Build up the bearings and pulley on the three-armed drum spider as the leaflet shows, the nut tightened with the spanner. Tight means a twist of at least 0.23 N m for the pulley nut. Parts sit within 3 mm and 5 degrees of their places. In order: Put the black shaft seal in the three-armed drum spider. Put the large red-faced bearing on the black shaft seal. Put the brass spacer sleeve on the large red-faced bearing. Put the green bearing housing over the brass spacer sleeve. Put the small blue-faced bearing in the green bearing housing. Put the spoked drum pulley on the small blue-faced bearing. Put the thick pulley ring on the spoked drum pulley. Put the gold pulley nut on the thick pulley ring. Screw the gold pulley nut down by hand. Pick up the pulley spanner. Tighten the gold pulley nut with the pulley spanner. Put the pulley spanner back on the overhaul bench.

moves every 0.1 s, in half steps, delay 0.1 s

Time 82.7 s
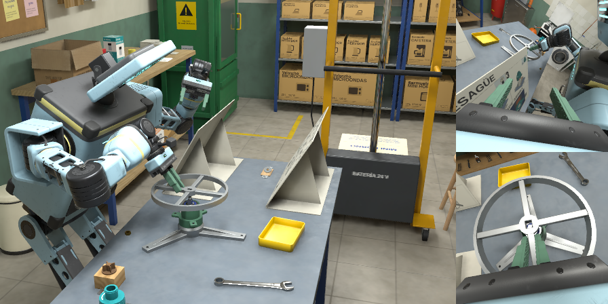C521 R464678626555582483471500404014e410643562 L466638729488545412404473499077e446678810

R500524500
R500522500
R500518500
R500520500
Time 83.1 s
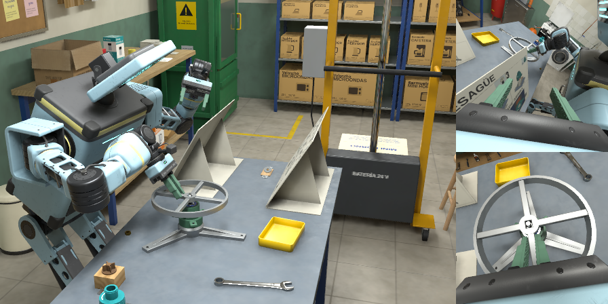C521 R464683626555582483471500404014e410646562 L466638729488545412404473499077e446678810

R500520500
hold
R498504500500500498500
hold
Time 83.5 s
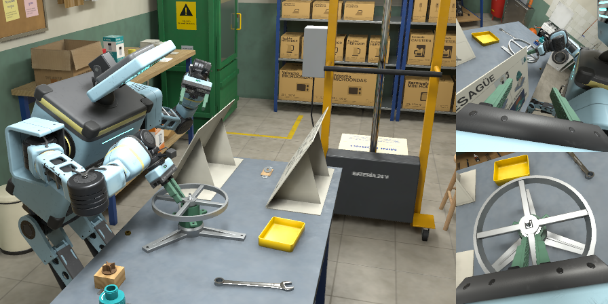C521 R464686626556581483471500404014e410649562 L466638729488545412404473499077e446678810

hold
R498502500500500502516
hold
R500500500
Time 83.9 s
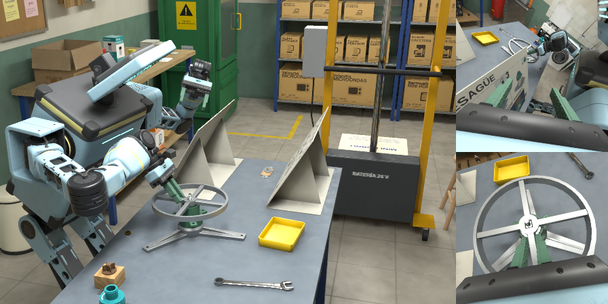C521 R463686626556581483471500404024e410649562 L466638729488545412404473499077e446678810

hold
hold
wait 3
R485480503
R475460506e499472496
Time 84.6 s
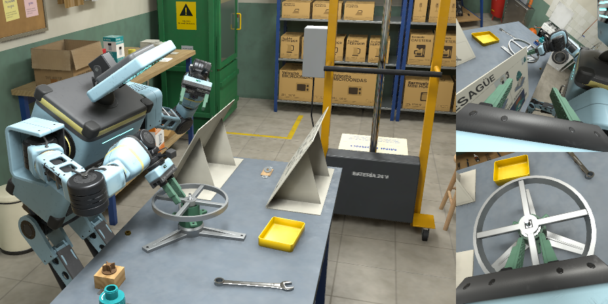C521 R463686626555581483471500404030e410649562 L466638729488545412404473499077e446678810

R489448492500496500500e488464490
R515448474500492502500e475470481
R545454453502490502500e465478478
R565462440502490500500
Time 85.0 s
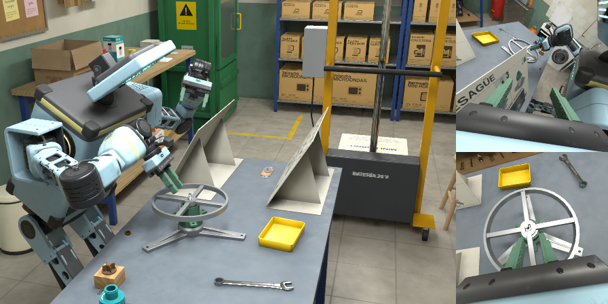C521 R463675623556582485475500403030e407642560 L466638729488545412404473499077e446678810

R570470439500492500500
R565474444500492500500
R550484456500494500500
R534496469500496500500
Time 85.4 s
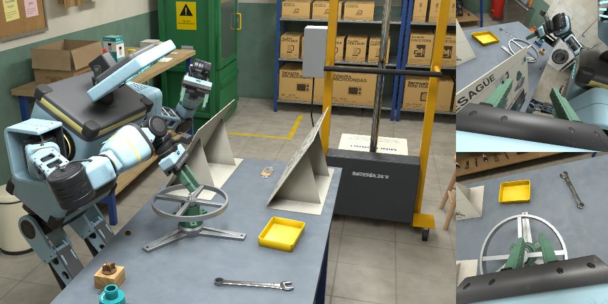C521 R477669609556582489481500402030e401641556 L466638729488545412404473499077e446678810

R522502481
R515504486498498498500
R507504493
hold
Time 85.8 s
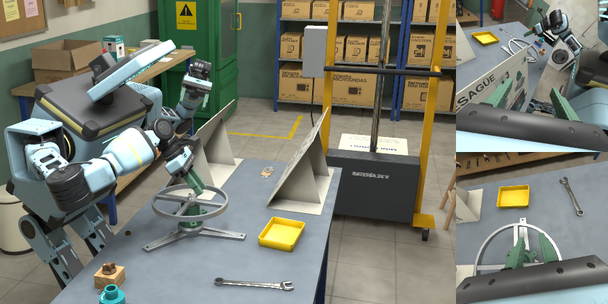C521 R482669605557582490483500401030e400642556 L466638729488545412404473499077e446678810

hold
B500500501
B501500508
B503500521
B505500535
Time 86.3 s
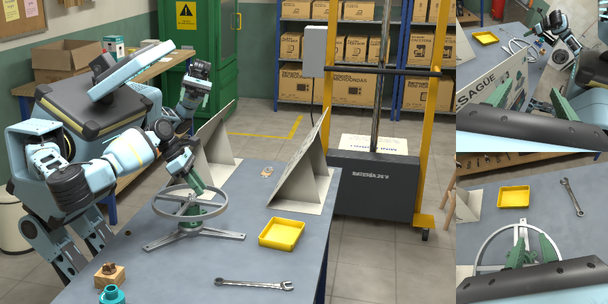C521 R482669606557582490484500401030e401642556 L466638730488545412404473499077e445678810

B507499548
B508499559
B509500567
B510500571
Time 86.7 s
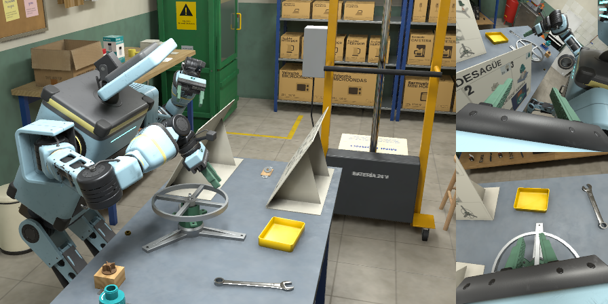C521 R495669621558582498497500400030e422642560 L462638741501545411405473485077e430678818

B511499572
B510499571
B509500566
B508500557
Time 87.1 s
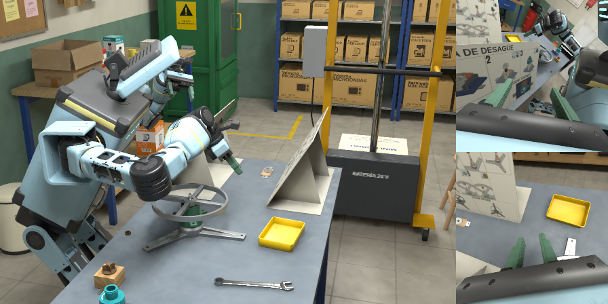C521 R512669648557582511519500402030e453642573 L453638758520545413410473465077e406678826

B506500546
B505500534
B503499520
hold
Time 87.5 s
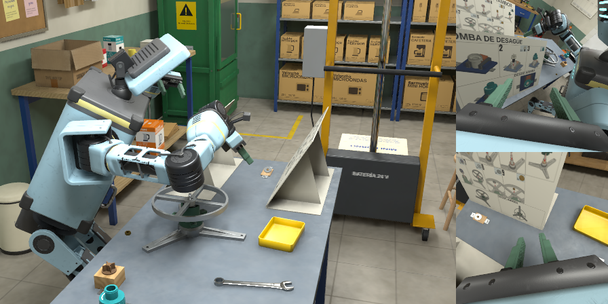C521 R519669668554582519533499406030e472642585 L445638769532545417416473453077e388678829

hold
hold
hold
hold
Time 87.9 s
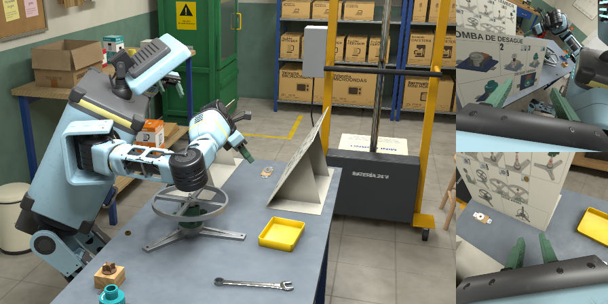C521 R519669669554582519534500406030e474642586 L444638769533545417417473452077e387678829

hold
R507504528503492496500
R514512557505484493500
R517530576506478489500
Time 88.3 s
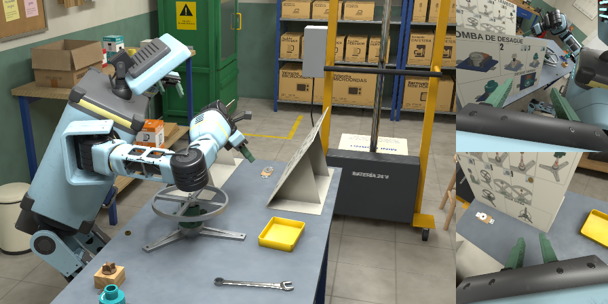C521 R520670674555580523538500407030e474643587 L444638769533546417417473452077e387678829

R516546580509474483500
R517552578513470482500
R515554578515468482503e505548519
R514552582513468486500e506542525
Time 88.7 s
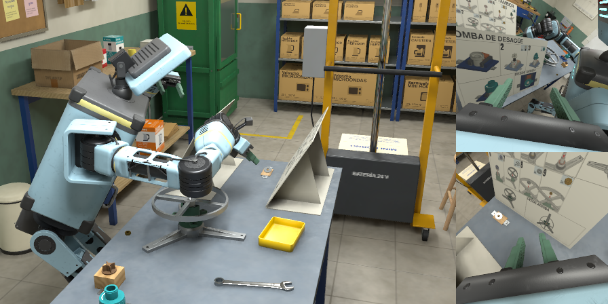C521 R524680690557572539556501417030e478651594 L444638769533546417417473452077e387678829

R518546584512466490503e508538536
R521536589507464495500e512524549
R523528589502464500505e517508564
R528516594497466506500
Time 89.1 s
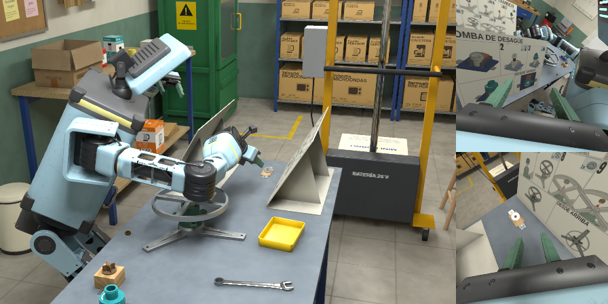C521 R529689709548566557575502434041e480658602 L444638769533546417417473452077e387678829

R532508595494470509504
R534500597495478507500
R534502597495486507500
R533508591495492505500
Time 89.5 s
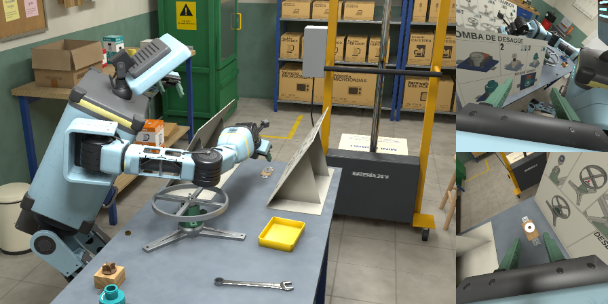C521 R536691730533571563586505450045e484656623 L444638769533546417417473452077e387678829

R527516576497498504500
R518526550500498502500
R510530524502496500500
R505526509
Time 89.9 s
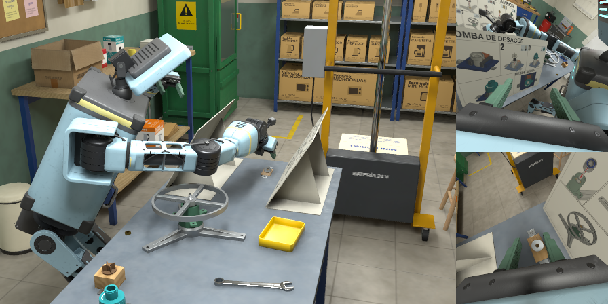C521 R541695744528573563588507453045e482656645 L444638769533546417417473452077e387678829

R502518502500498500500
R502510500
R500504500
hold
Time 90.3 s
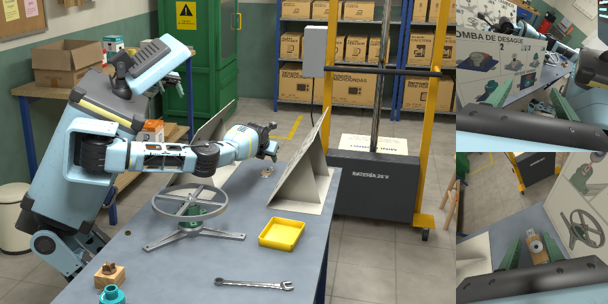C521 R542699744527573563589507454045e481659647 L444638769533545417417473452077e387678829

R500500500
R500502500502500498500
R500514500506500499500
R500528498509500497500
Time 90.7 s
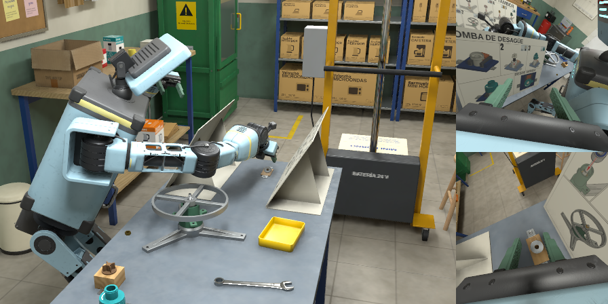C521 R541699744527572564589507454045e481659647 L444638769533545417417473452077e387678829

R500528498509500497500
R500524498507500497500
R500520500504500499500
R500520500
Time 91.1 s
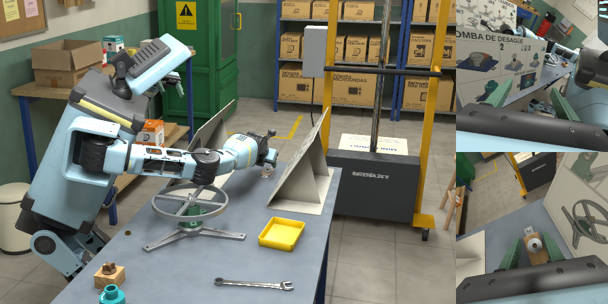C521 R541705744529568568589508455045e480664644 L444638769533545417417473452077e387678829

R500518500
R500516500
R500510500
hold
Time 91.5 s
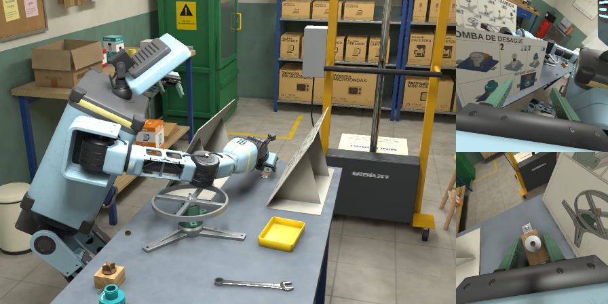C521 R541709744529567568589508455045e480667645 L444638769533545417417473452077e387678829

hold
R500500500500500500473
hold
hold
hold
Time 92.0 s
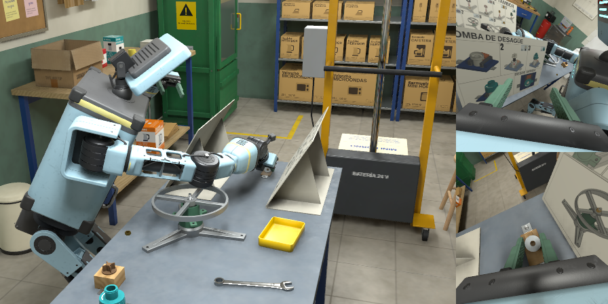C521 R541709744529567568589508455031e480667645 L444638769533545417417473452077e387678829

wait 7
R498500498
hold
R500500500
hold
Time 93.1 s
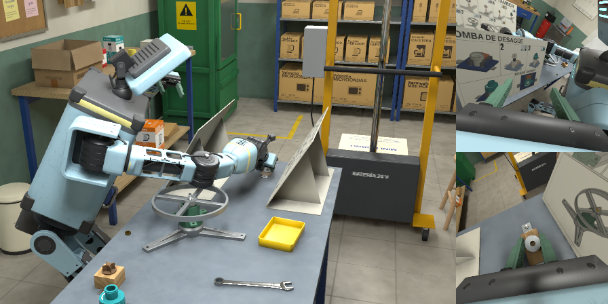C521 R541709744529567568589508455030e480667644 L444638769533545417417473452077e387678829

R500496500500502500500
R497472491496510501500
R495444481491518503500
R487428457487524504500
